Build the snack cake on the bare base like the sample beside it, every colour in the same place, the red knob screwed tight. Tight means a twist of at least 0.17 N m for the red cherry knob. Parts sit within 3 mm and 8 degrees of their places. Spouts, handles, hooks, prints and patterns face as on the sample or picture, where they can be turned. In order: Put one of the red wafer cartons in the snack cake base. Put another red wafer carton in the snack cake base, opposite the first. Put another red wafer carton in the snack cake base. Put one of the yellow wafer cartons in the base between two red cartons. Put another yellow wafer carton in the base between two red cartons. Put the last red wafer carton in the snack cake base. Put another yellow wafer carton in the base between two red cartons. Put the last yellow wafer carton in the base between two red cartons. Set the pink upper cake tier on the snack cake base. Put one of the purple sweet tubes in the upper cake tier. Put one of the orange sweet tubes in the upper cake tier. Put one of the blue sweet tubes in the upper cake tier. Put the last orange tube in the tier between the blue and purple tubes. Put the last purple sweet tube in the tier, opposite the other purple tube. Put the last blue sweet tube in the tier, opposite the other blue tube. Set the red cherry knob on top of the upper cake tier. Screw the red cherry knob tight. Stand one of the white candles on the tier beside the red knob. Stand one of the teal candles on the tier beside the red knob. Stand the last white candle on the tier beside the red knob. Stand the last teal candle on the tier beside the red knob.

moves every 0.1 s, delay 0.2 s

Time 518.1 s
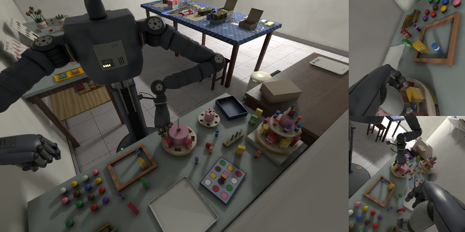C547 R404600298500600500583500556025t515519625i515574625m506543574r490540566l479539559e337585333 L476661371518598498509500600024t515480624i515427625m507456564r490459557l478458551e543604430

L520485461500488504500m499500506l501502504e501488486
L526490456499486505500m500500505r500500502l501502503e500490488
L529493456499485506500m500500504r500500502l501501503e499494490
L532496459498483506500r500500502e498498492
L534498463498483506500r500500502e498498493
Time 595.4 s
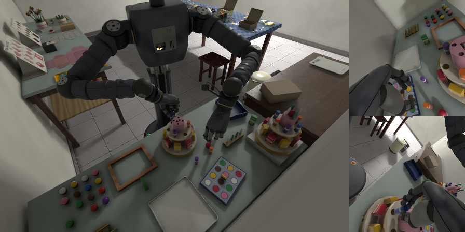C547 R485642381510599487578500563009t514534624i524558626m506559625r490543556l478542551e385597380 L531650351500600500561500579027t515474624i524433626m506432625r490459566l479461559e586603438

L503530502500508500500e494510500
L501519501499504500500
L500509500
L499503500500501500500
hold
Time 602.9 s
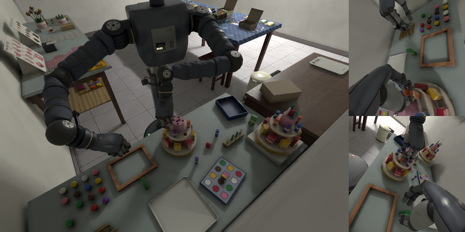C547 R435639328500600500594500535025t515527625i524567625m506566625r490540566l478539560e375590384 L480644368517598504529491595009t515466625i524444626m506441625r490457556l478458551e556596414

L502501500499500505500
L505502501498500508500
L507504502498500510500
L507505502498500510500
L504503501499500506500
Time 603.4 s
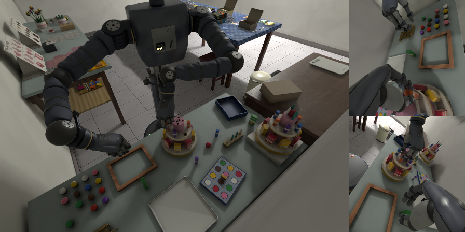C547 R435639328500600500594500535025t515527625i524567625m506566625r490540566l478539560e375590384 L480645368507600502530496595009t515466625i524444626m506441625r490457556l478458551e562600418

R500500500
hold
hold
L500501500
L501503500
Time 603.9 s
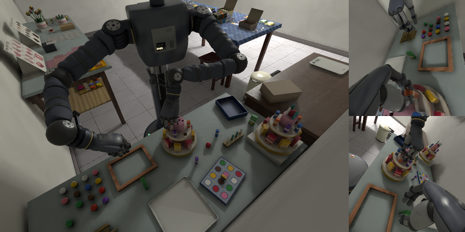C547 R435639328500600500594500535025t515527625i524567625m506566625r490540566l478539560e375590384 L482646368500600501530499596009t515466625i524444626m506441625r490457556l478458551e565602420

L501503501
L500503500t502491497i498506498m500504498
L500503500t501497499i499502499m500501499
Lt500501500i500499500m500499500
Lt500502500i500498500m500498500
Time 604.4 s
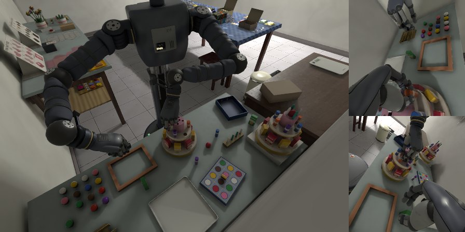C547 R435639328500600500594500535025t515527625i524567625m506566625r490540566l478539560e375590384 L482647368500600501530499596009t515466625i524444626m506441625r490457556l478458551e565602421

L500500500t500503500i500497500m500496500
L500499499t500504500i500496500m500496500
R501500501t500499499i500501500m500501500 L500497499t500505500i500490500m500494500r500500503l500502504
R505500505500501500500t500499499 L500492500t500503500i500492500m500496500r500501503l500501503
R510500510500503500500t500499500m500501500 L501485501i499495500m500498500r500502507l501502506
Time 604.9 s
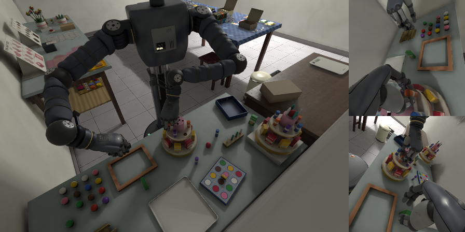C547 R435639328500600500594500535025t515527625i524567625m506566625r490540566l478539560e375590384 L482647368500600501530499596018t515471625i524440626m506436625r490457556l478458551e565602421

R520499519500506500500e491498506 L505474502500499500500r500501503l501501504
R530499526500509500500e490498507 L512467503500498500500t500501500i500499500m500499500l500500503
R539500530500512500500e494499504 L527469506500497500500r500500502l500500502
R545500529500515500500e499500501 L542476508500495500500
R548500525500516499500 L550485509500494500500
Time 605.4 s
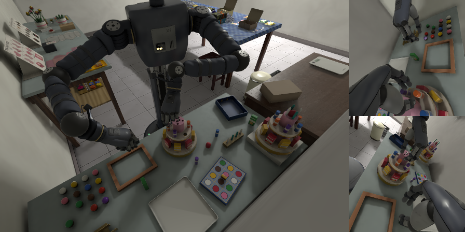C547 R446639337499600500597501525027t514526624i524567625m506567625r490540566l478539560e372589386 L486635369500600500528500596026t515473625i524433626m506433625r490459561l478460557e570596421

R548500521500516499500 L551492510500494500500r500500502l501500501
R541500514500514500500 L544496509500495500500r500500502e531494528
R534499508500512500500 L536499507500496500500e525494525
R532501505500512499500 L534501506501496500500r500501501
R535502503500513499500 L535504507501496500500
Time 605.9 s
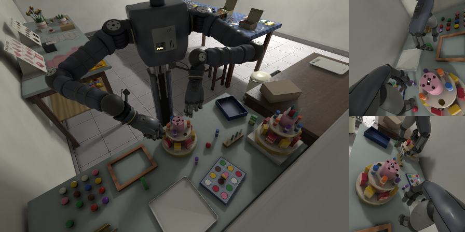C547 R471639348499600500600501497027t514526624i524567625m506568625r490540566l478539560e378591382 L512629373500600500517500598027t515474625i524432626m506433625r490459565l479461559e589592435

R542505499500515500500 L541510508500495500500
R549508495500517500500e541506483 L546518509500493500500i500500499
R551514491500518500500 L544529508500493500500
R548520487500518500500 L537537507500494500500
R542529485500517500500 L527544505500494500500e506512524
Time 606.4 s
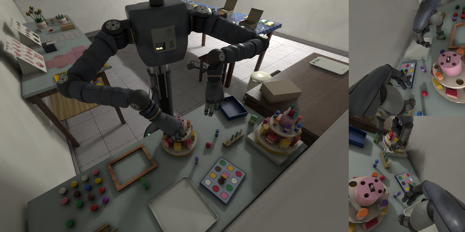C547 R494642346500600500595500469027t514526624i524567625m506568625r490540566l478539560e397595374 L534635377500600500507500600027t515474625i524432625m506432625r490460566l479461559e600594453

R534536485499515500500 L518548504500494499500
R523540488499513500500 L511547503500495499500
R514540492500511499500 L506542502499497500500
R506531496500507499500 L502531501499498500500
R501520499499504500500 L500520500
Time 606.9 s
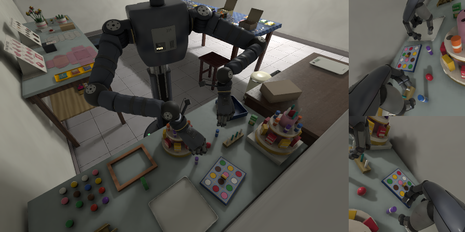C547 R513658339499600500584501445027t514526624i524567625m506568625r490540566l478539560e415603373 L545658379500600501497499600027t515474625i524432625m506432625r490460566l479461559e601601461

R498510499 L499509500
hold
hold
hold
R500503501
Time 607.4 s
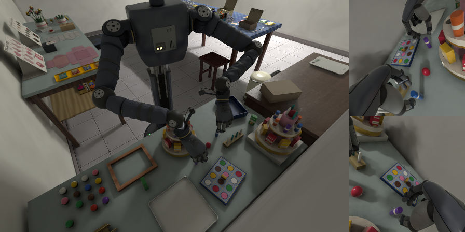C547 R514668338500600500579500439027t514526624i524567625m506568625r490540566l478539560e418609375 L546668379500600500496500600027t515474625i524432625m506432625r490460566l479461559e599606462

R500507501
R500510501
R500512501t501505500i500497500m500496500
R500511500m500495500 L500500500
R500509500t500505500i500496500
R500506500t500504500i500496500m500495500
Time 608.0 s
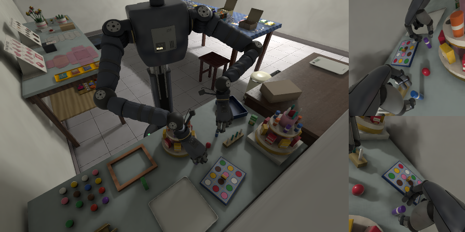C547 R514672338500600500579500439023t515528624i524566625m506566625r490540566l478539560e419611376 L546667379500600500496500600027t515474625i524432625m506432625r490460566l479461559e599606462

R499503500t500504500m500495500
Rt500504500i500496500m500495500
Rt500502500i500496500m500498500
R500500500t500499500m500501500
Rt500503499i499500500m500498499
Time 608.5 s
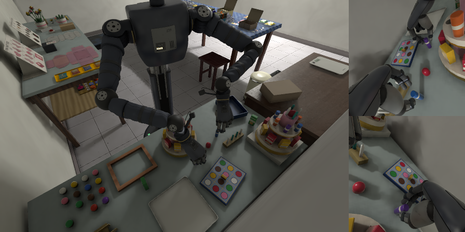C547 R514675338500600500580500439012t515533625i524561625m506559626r490540566l478539560e419612376 L546668379500600500496500600027t515474625i524432625m506432625r490460566l479461559e599606462

Rt501508498i499499500m500496499r500500499l501501499
Rt501511497i499498499m500495498r500500497l501500497
R500499500
R500493500i500496499m499495498r500500497l501500497
R500485500r500500497l501501497e497490495
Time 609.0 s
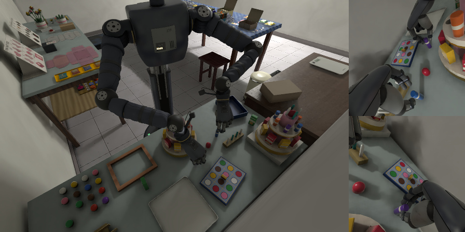C547 R514675338500600500580500439010t515534624i523561625m507559626r490540564l479539558e419612376 L546668379500600500496500600027t515474625i524432625m506432625r490460566l479461559e599606462

R500472500500498500500i499495499
R500460502499497501500m500495498r500500497l500500498
R499452504498496501500t500508498i499496498r500501497l500500498
R498448505498495502500
R498447508498494502500
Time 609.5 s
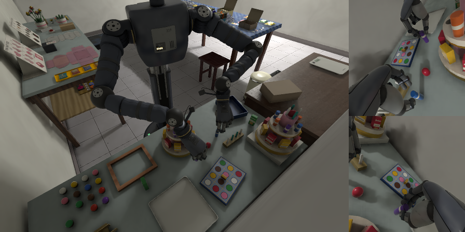C547 R514660339499600498581500442010t515535624i523560626m506558625r490540560l479539554e416604373 L546668379500600500496500600027t515474625i524432625m506432625r490460566l479461559e599606462

R496448512498494502500t500510497i499495499r499501498l500501499e494474492
R494450518498493502500t500509497i499496499e492473493
R492453523498493502500t500510497i499495499l500501499e491476495
R489462531498494502500t500511497m500495498r500502499l500501499e489482497
R487473536498494502500i499494498m500494498e488488499
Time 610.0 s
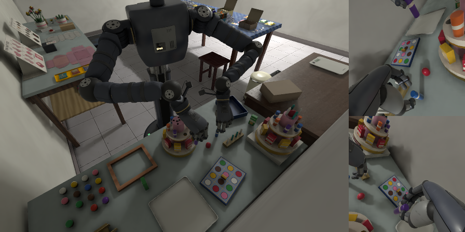C547 R512631346496600494588500452010t515535624i523560625m506558625r490541557l478541552e412590369 L546668379500600500496500600027t515474625i524432625m506432625r490460566l479461559e599606462

R487485534498495501500e488492500
R489494530499496501500 Le501496498
R488502533499495502500
R486507538498495501500
R485518541498495501500
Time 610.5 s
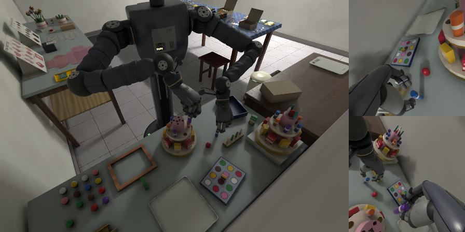C547 R506621364494599489592501461010t515535625i523560625m506558626r490543556l478541551e406586369 L546667379500600500496500600027t515474625i524432625m506432625r490460566l479461559e600605462

R486527539498495501500
R490535527499495501500
R495539515499496501500
R498531506
R499519502
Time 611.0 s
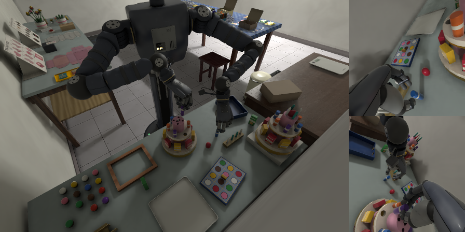C547 R499635382494599485595501470010t515535625i523560625m506558626r490543556l478541551e402596372 L546667379500600500496500600027t515474625i524432625m506432625r490460566l479461559e600605462

R500509501
hold
hold
hold
R500502499499500499500 L500503500
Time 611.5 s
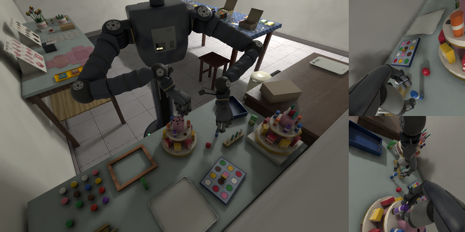C547 R499642384494599484596501471010t515535625i523560625m506558626r490543556l478541551e402599374 L546668379500600500496500600027t515474625i524432625m506432625r490460566l479461559e600605462

R499504500498499499500 L500507500
R499505501 L500511500
R500503500 L500512500t500495500i500503500m500504500
R501502500 L500511500t500494500i500504500m500505500
R500501501502500499500 L500509500t500494500m500505500
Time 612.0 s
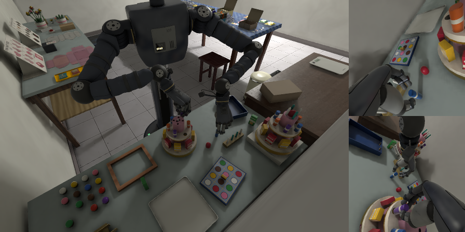C547 R499644383495598482596500472010t515535625i523560625m506558626r490543556l478541551e401600374 L546672379500600500496500600025t515473625i524433625m506433625r490460566l479461559e599607462

R499502499505501498500 L500506500t500495500i500504500m500505500
R498502496508501497500 Lt500495500i500504500m500505500
R498503494510500496500 L500501500t500495500i500504500m500505500
R498504494509500496500 Lt500499500i500504501m500503500
R498503496505500498500 Lt500496499i499501500m500502499
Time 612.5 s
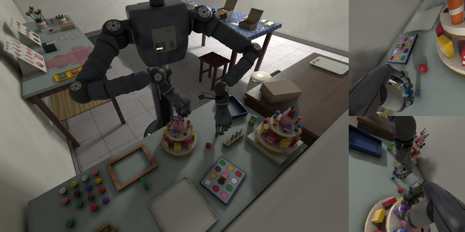C547 R499645383499600493596499471010t515535625i523560625m506558626r490543556l478541551e397600376 L546675379500600500496500600012t515466625i524439625m506441626r490460566l479461559e598608462

Lt501491497i499502499m500503498r500499499l500500499
Lt501487495i499504497m500505497r500500497l500500497
Li499505498
Lt501488496i499506498m500506497r500500497
R500501500 Lt501489497r500500497l501499498
